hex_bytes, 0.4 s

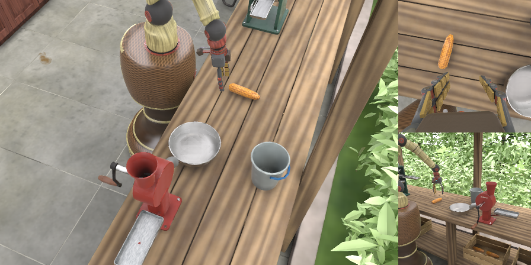R 104 1210 1178, 16 99 -1, -16 2 -99, 80. Camera 2161, 0 81 59, 100 0 0

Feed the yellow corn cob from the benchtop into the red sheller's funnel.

8A7579A0384FAA5A54645
